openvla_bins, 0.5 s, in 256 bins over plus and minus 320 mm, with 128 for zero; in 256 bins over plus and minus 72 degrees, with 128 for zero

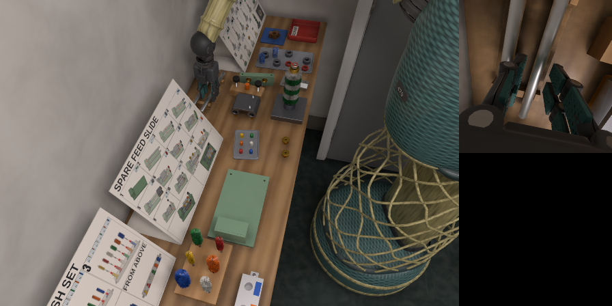R -79 -237 1374, 5 58 81, 93 27 -25, 36. Base. Camera 1021, -5 -58 -82

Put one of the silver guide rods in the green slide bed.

128 130 131 128 128 128 0 128 128 128
